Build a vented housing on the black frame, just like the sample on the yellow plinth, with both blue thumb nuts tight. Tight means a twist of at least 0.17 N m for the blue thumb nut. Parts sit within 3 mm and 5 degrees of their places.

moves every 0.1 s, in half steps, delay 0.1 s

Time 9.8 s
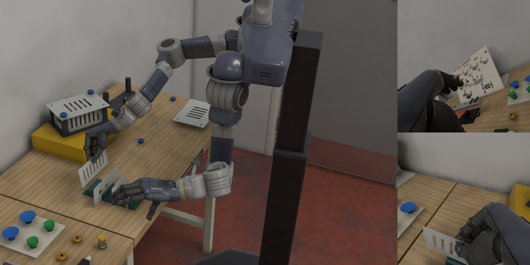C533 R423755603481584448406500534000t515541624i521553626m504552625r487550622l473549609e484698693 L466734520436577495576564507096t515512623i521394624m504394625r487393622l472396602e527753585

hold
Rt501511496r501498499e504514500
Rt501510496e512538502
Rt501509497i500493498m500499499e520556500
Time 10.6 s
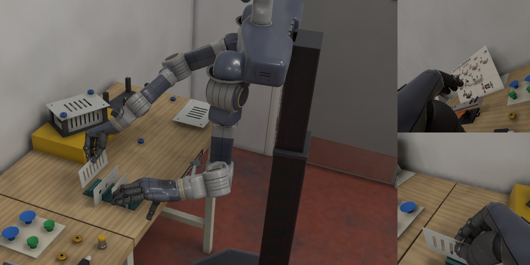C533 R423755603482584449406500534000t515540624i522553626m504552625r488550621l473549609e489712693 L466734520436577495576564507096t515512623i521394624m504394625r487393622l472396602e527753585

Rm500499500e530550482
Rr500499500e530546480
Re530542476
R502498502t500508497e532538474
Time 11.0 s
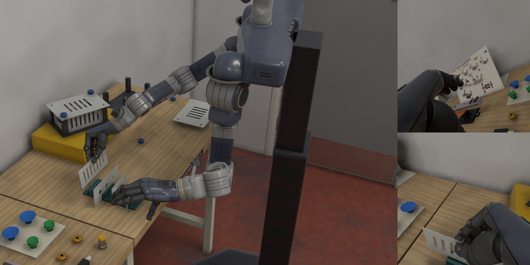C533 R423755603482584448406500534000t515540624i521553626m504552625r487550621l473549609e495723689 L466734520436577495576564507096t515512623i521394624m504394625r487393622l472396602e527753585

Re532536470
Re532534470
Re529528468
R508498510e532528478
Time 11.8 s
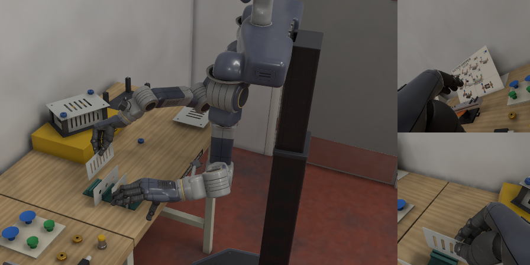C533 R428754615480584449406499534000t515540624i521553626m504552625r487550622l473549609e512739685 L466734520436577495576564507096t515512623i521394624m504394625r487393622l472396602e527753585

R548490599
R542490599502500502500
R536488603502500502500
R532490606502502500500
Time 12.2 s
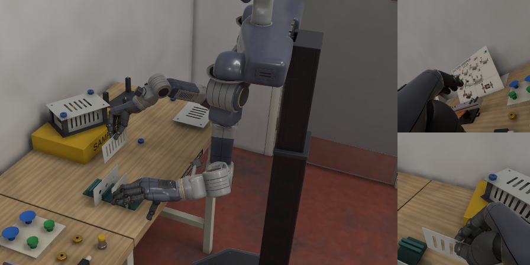C533 R437752635479584451407497535000t515540624i521553626m504552625r487550622l473549609e528748693 L466734520436577495576564507096t515512623i521394624m504394625r487393622l472396602e527753585

R526490608502502500500
R522490608504500502500
R518490608
R514490608502502502500
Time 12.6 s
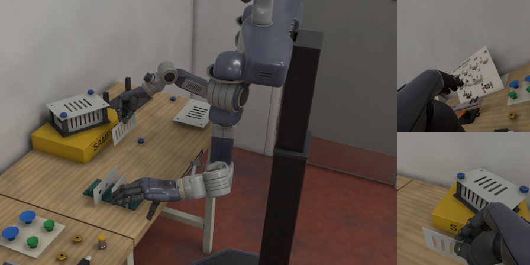C533 R442751659477585453407495536000t515540624i521553626m504552625r487550622l473549609e541751695 L466734521436577495576564507096t515512623i521394624m504394625r487393622l472396602e527753585

R512490608
R510490608502502502500
R508490610e498496522
R506490610502502500500e492494530
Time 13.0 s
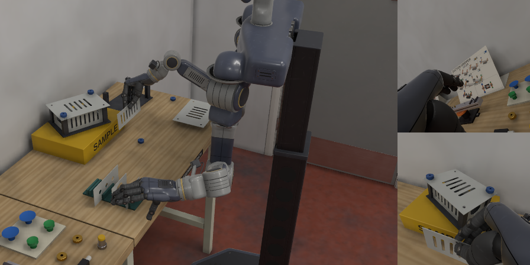C533 R444749683475585454408493538000t515540624i521553626m504552625r487550622l473549609e545752696 L466734521436577495576564507096t515512623i521394624m504394625r487393622l472396602e527753585

R504490610504502502500e489492532
R504490608
R504490608502502502500
R504490608
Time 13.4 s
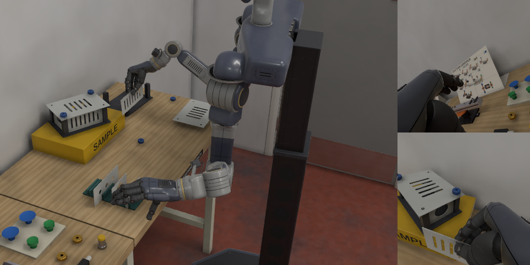C533 R444747707474586456408492538000t515540624i521553626m504552625r487550622l473549609e543750703 L466734521436577495576564507096t515512623i521394624m504394625r487393622l472396602e527753585

R504492608502502502500
R504490610504502502500
R504490610m501500500r500498499
R504496602502502502500
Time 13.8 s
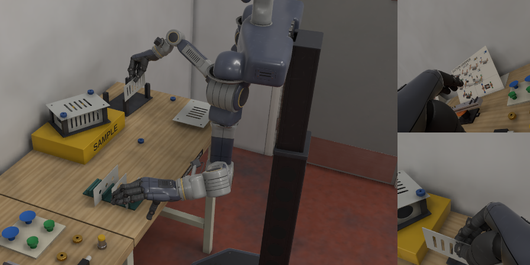C533 R444745735472586458409490539000t515540624i521553626m504552625r487550622l473549609e539746712 L466734521436577495576564507096t515512623i521394624m504394625r487393622l472396602e527753585

R503514576
R505526546
R504518520502502500500
R502504504
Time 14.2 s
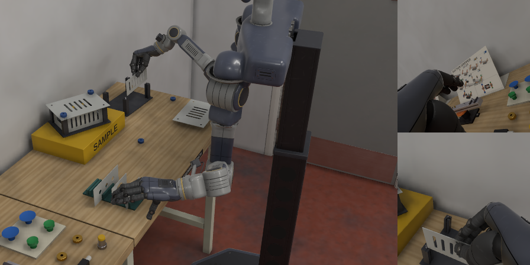C533 R444748750472586458409489540000t515540624i521553626m505552625r487550622l473549609e537743719 L466734521436577494576564507096t515512623i521394624m504394625r487393622l472396602e527753585

hold
hold
hold
hold
R502498498
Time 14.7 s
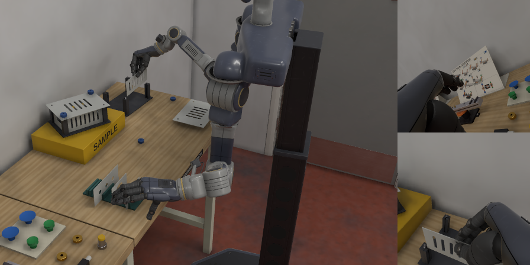C533 R444749750471587459409489540000t515540624i521553626m505552625r487550622l473549609e537743719 L466734521436577494576564507096t515512623i521394624m504394625r487393622l472396602e527753585

R502498496
hold
hold
hold
R502504500498500502500
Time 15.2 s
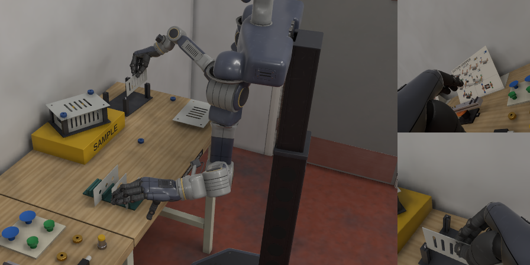C533 R444749749471587459409489540000t515540624i521553626m505552625r487550622l473549609e537743718 L466734521436577494576564507096t515512623i521394624m504394625r487393622l472396602e527753585

R500512502496502504500
R500514502
R502512498
R502510496498500502500
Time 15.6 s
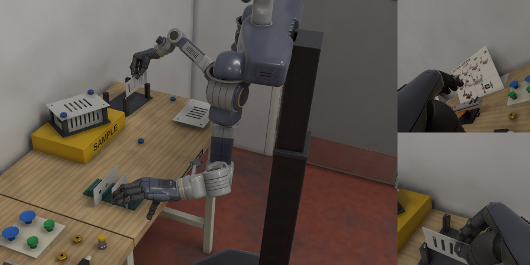C533 R444751750470585458410488541000t515540624i521553626m505552625r487550622l473549609e537744717 L466734521436577494576564507096t515512623i521394624m504394625r487393622l472396602e527753585

R500506496496500502500
R502506502494500502500
R506508506492500504500
hold
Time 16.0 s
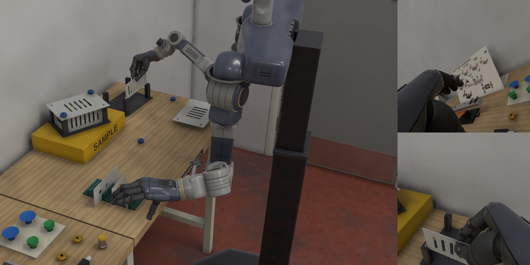C533 R444753750469584455410488541000t515540624i521553626m505552625r487550622l473549609e538744717 L466734521436577494576564507096t515512623i521394624m504394625r487393622l472396602e527753585

Ri499493497r501498499
hold
hold
R502512500494500494500m500498499r500499499
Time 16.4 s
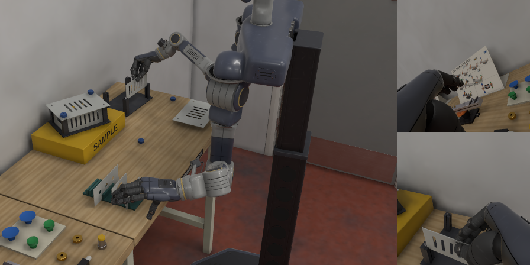C533 R444754750468582453410488542000t515540624i521552626m505552625r487550621l473549609e538744716 L466734521436577494576564507096t515512623i521394624m504394625r487393622l472396602e527753585

R500526502490500488500
R498538504490500482500
R500544502488500480500
R500546500488500478500
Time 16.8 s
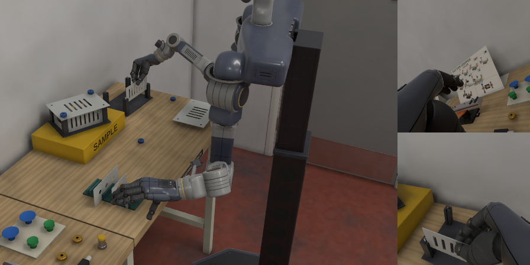C533 R444758750473582449409496542000t515540624i521552626m504552625r487550621l473549609e536743719 L466734521436577494576564507096t515512623i521394624m504394625r487393622l472396602e527753585

R500542500490500478500
R500532500490500480500
R500520500490502480500t500506498i500497499m500499499r501498499
R502508500494502488500t500502500i500499500m500499500r500499500
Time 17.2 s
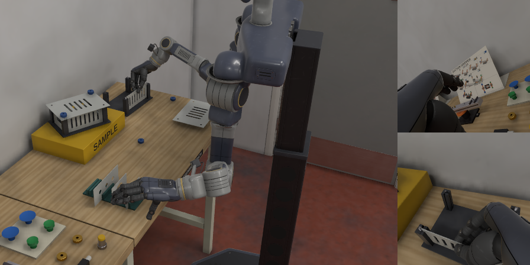C533 R444769750488580441410516541000t515539624i521551625m504552625r487552622l473550609e532739722 L466734521436577494576564507096t515512623i521394624m504394625r487393622l472396602e527753585

Rt501500500i500501500m500501500r500500499l500501500
Rt500499500i500503500m500502500r500502500l499502500
Rt500498500i500504500m500504500r500503500l500502500
Rt500496499i500505500m500504500r500504500l499504500
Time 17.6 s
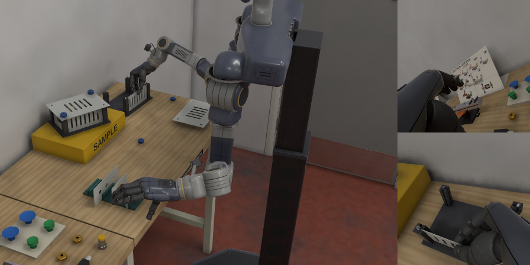C533 R444770751491579439412522541001t515537625i521552625m504554625r487553622l473551610e531738724 L466734521436577494576564507096t515512623i521394624m504394625r487393622l472396602e527753585

R502500500t500495499i500508500m500507500r500507499l500512500
Rt500496500r501508500l500512499
R500498500500500500500r501505500l500508499
Rl500503500
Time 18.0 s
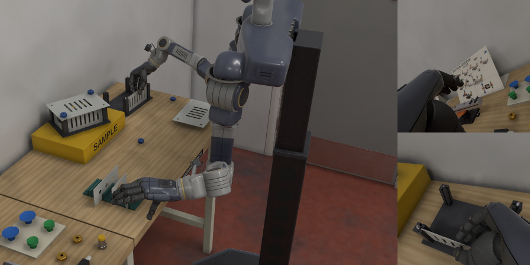C533 R444770751491579439412522541012t515533624i521560625m504560625r487560621l472562609e531738724 L466734521436577494576564507096t515512623i521394624m504394625r487393622l472396602e527753585

R502498498
hold
hold
hold
R502454496e502492512
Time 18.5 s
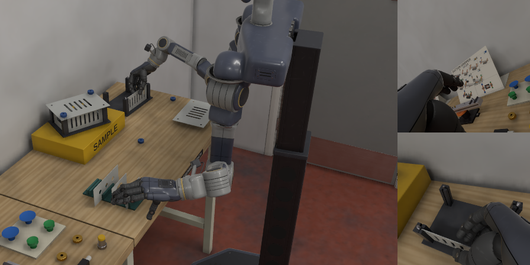C533 R444770750492579439412523541015t515531625i521561625m504562625r488562622l472565609e531738724 L466734521436577494576564507096t515512623i521394624m504394625r487393622l472396602e527753585

R504414484
R509424452502498502500
R517454416
R518478398502498502500
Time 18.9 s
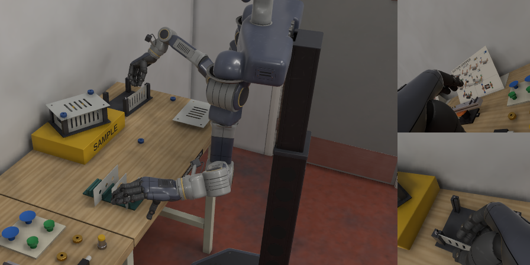C533 R445756743491579440411521541015t515531625i521562625m504562625r488562622l472565609e532738724 L466734521436577494576564507096t515512623i521394624m504394625r487393622l472396602e527753585

R518492394502498504500
R518498394500498504500
R516500394500496504500
R514500394502496504500
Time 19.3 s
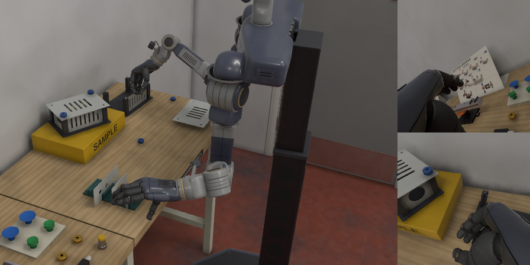C533 R449755720489580441410518541015t515531625i521562625m504562625r488562622l472565609e538746712 L466734521436577494576564507096t515512623i521394624m504394625r487393622l472396602e527753585

R510498392
R504498392502498502500
R500498394502498504500
R498498394502496504500
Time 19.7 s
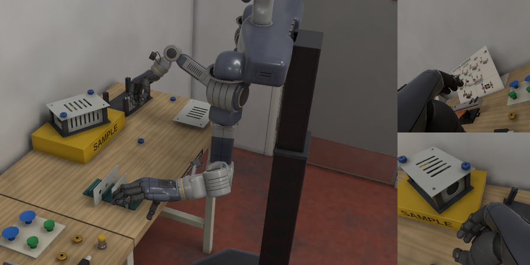C533 R450754696489581442409515539015t515531625i521562625m504562625r488562622l472565609e544751701 L466734521436577494576564507096t515512623i521394624m504394625r487393622l472396602e527753585

R494498394502498504500
R490498394502498504500
R488498394502498504500
R486498396502498504500e484498504
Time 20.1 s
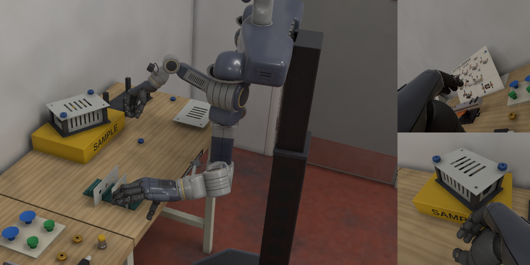C533 R449754672487582444408512538015t515531625i521562625m504562625r488562622l472565609e546752695 L466734521436577494576564507096t515512623i521394624m504394625r487393622l472396602e527753585

R484496396502498506500
R482498396502498506500
R482498396502498504500
R480498396504498504500
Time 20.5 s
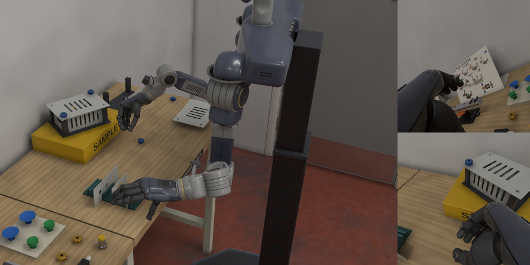C533 R445754652486582445407508537015t515531625i521562625m504562625r488562622l472565609e540751696 L466734521436577494576564507096t515512623i521394624m504394625r487393622l472396602e527753585

R478496396502498504500
R478496396502498506500
R480498398502498506500
R480498398502498504500e432468469
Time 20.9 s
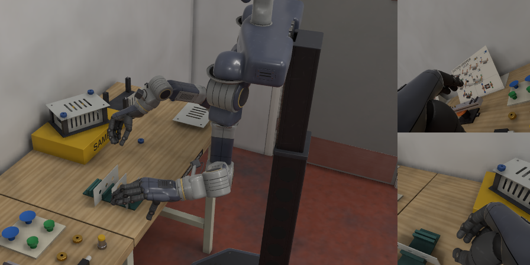C533 R440754626484583447407504535015t515531625i521562625m504562625r488562622l472565609e526747693 L466734520436577494576564507096t515512623i521394624m504394625r487393622l472396602e527753585

R478498398502498504500
R480502402502498504500
R485512414502498504500
R491530446
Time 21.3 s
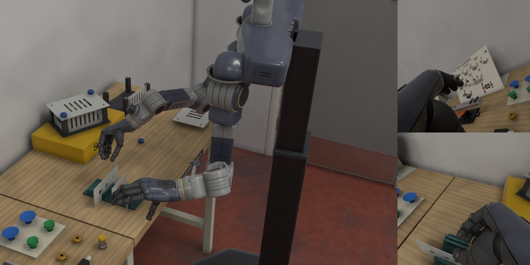C533 R435755603483584448406501534015t515531625i521562625m504562625r488562622l472565609e512739684 L466734520436577494576564507096t515512623i521394624m504394625r487393622l472396602e527753585

R498544480500500502500
R500532498
hold
hold
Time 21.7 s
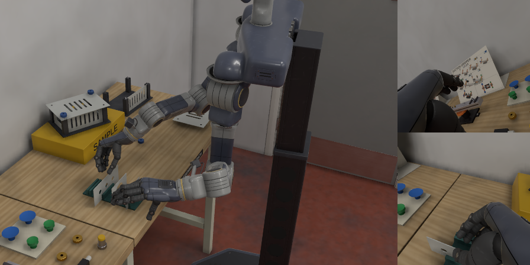C533 R434761598482584449406500534015t515531625i521562625m504562625r488562622l472565609e511738679 L466734520436577495576564507096t515512623i521394624m504394625r487393622l472396602e527753585

hold
hold
hold
R504498504
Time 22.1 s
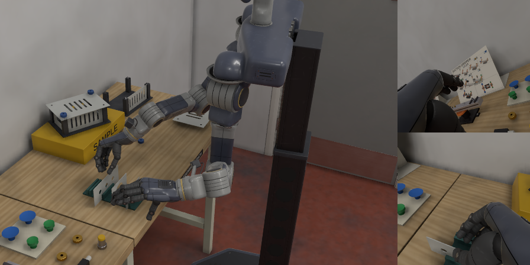C533 R434762598482584449406500534015t515531625i521562625m504562625r488562622l472565609e511738679 L466734520436577495576564507096t515512623i521394624m504394625r487393622l472396602e527753585

R504498506
hold
hold
hold
R502516500
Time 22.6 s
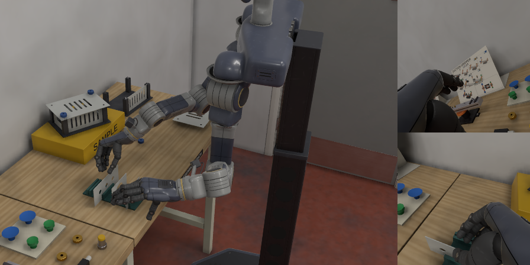C533 R434762598482584449406500534015t515531625i521562625m504562625r488562622l472565609e512739680 L466734520436577495576564507096t515512623i521394624m504394625r487393622l472396602e527753585

R502532502
R502538502
R502534502
R502522502
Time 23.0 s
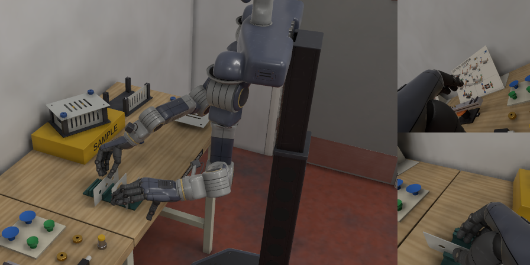C533 R434767598482584449406500534015t515531625i521562625m504562625r488562622l472565609e513740680 L466734520436577495576564507096t515512623i521394624m504394625r487393622l472396602e527753585

hold
hold
Rt500506500i500496500m500496500r500496500l500495500
Rt500507500m500495500r500495500
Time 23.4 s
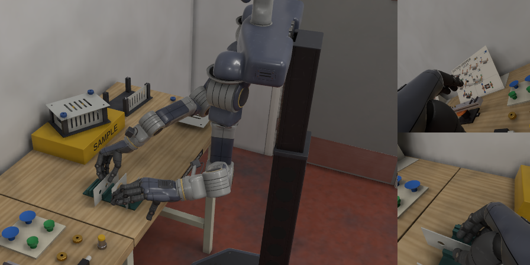C533 R434770598482584449406500534015t515532625i521561625m504562625r488562622l472565609e514740680 L466734520436577495576564507096t515512623i521394624m504394625r487393622l472396602e527753585

Ri500495500m500495500r500495500l500494500
Rt500506500i500495500m500495500r500495500l500494500
Rt500506500i500495500m500495500r500495500l500494500
Ri500495500m500495500r500495500l500495500
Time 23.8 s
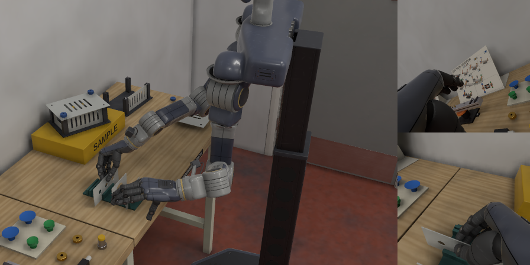C533 R434770598482584449406500534001t515539625i521556626m504555626r488556622l472557610e514740680 L466734520436577495576564507096t515512623i521394624m504394625r487393622l472396602e527753585

Rt501504498i500499499m500500499r500494500l500496500
Rt501509496i500496498m500499498
Rt502515494i500494497m500498498r500498499
R504498500t502516494r500497498
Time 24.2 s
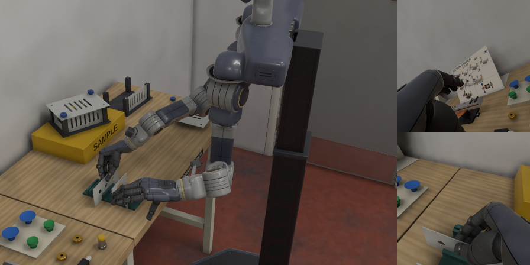C533 R434770598482584449406500534000t515540625i521554625m504554625r487552622l472552610e514740680 L466734520436577495576564507096t515512623i521394624m504394625r487393622l472396602e527753585

Rm500497499
Rt501514495
Ri499493497
R502486502e492494504
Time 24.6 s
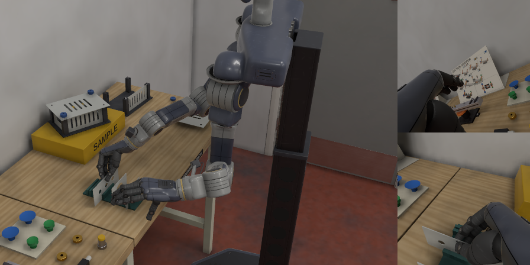C533 R434770598482584449406500533000t515542624i521554625m504554625r487552622l472552610e514740680 L466734520436577495576564507096t515512623i521394624m504394625r487393622l472396602e527753585

R502464502e486492504
R502440502e482488500
R502424502
R502436502
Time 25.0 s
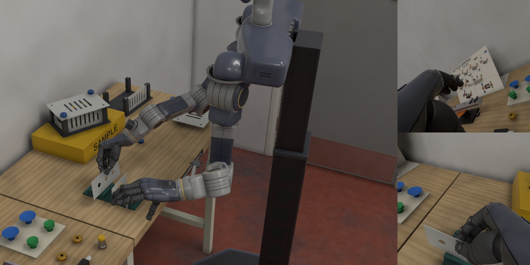C533 R434761598482584449406500534000t515542624i521555625m504553625r487551621l472552610e511739680 L466734520436577495576564507096t515512623i521394624m504394625r487393622l472396602e527753585

R504470500
hold
hold
hold
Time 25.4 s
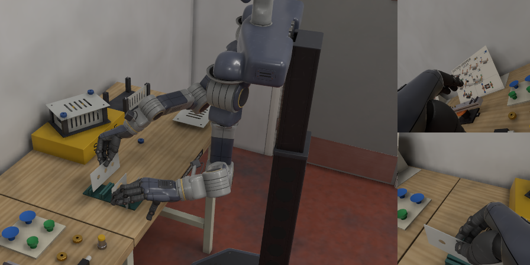C533 R434755598482584449406500534000t515542624i521555625m504553625r487551621l472552610e509737679 L466734520436577495576564507096t515512623i521394624m504394625r487393622l472396602e527753585

R513492548t501512495m500498499r501498499
R521484592498500502500t501511496i500494498m500499499
R526480608498500504500t500510497
R526482608t500509497m500499500
